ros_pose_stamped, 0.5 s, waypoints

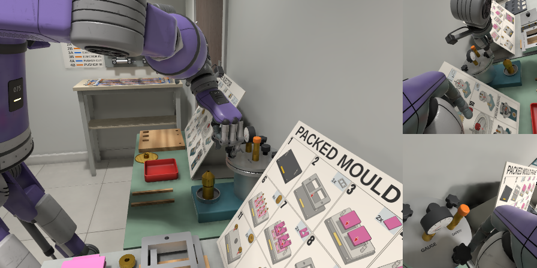R 532 -38 161, 0 0 -100, 62 -78 0, 22, tips 15 21 124, 15 72 126, 6 43 73, -10 40 65. L 414 244 267, 0 0 -100, -71 70 0, 21, tips 15 -22 124, 15 -71 125, 6 -44 75, -10 -40 66. Base. Camera 474 -617 423, 0 93 -37, 100 0 0
right_pose: {position: {x: 0.5317, y: -0.0376, z: 0.1609}, orientation: {x: -0.945, y: -0.328, z: 0.000, w: 0.000}}
right_gripper: {position: 0.0219}
right_thumb: {thumb_x: 0.0151, thumb_y: 0.0208, thumb_z: 0.1245}
right_index: {index_x: 0.0153, index_y: 0.0724, index_z: 0.1256}
right_middle: {middle_x: 0.0065, middle_y: 0.0431, middle_z: 0.0733}
right_ring: {ring_x: -0.0101, ring_y: 0.0403, ring_z: 0.0651}
left_pose: {position: {x: 0.4141, y: 0.2443, z: 0.2665}, orientation: {x: -0.385, y: 0.923, z: 0.000, w: 0.002}}
left_gripper: {position: 0.0206}
left_thumb: {thumb_x: 0.0149, thumb_y: -0.0219, thumb_z: 0.1240}
left_index: {index_x: 0.0153, index_y: -0.0714, index_z: 0.1252}
left_middle: {middle_x: 0.0062, middle_y: -0.0436, middle_z: 0.0746}
left_ring: {ring_x: -0.0099, ring_y: -0.0403, ring_z: 0.0664}
base: {forward: 0.0000, left: 0.0000, turn_left: 0.000}

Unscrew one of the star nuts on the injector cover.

right_pose: {position: {x: 0.5389, y: -0.0236, z: 0.1605}, orientation: {x: -0.986, y: -0.162, z: -0.049, w: 0.008}}
right_gripper: {position: 0.0206}
right_thumb: {thumb_x: 0.0152, thumb_y: 0.0210, thumb_z: 0.1242}
right_index: {index_x: 0.0152, index_y: 0.0718, index_z: 0.1255}
right_middle: {middle_x: 0.0065, middle_y: 0.0433, middle_z: 0.0736}
right_ring: {ring_x: -0.0101, ring_y: 0.0402, ring_z: 0.0652}
left_pose: {position: {x: 0.4141, y: 0.2441, z: 0.2666}, orientation: {x: -0.385, y: 0.923, z: 0.000, w: 0.002}}
left_gripper: {position: 0.0209}
left_thumb: {thumb_x: 0.0153, thumb_y: -0.0212, thumb_z: 0.1243}
left_index: {index_x: 0.0145, index_y: -0.0715, index_z: 0.1255}
left_middle: {middle_x: 0.0061, middle_y: -0.0441, middle_z: 0.0744}
left_ring: {ring_x: -0.0093, ring_y: -0.0403, ring_z: 0.0661}
base: {forward: -0.0002, left: -0.0001, turn_left: 0.000}
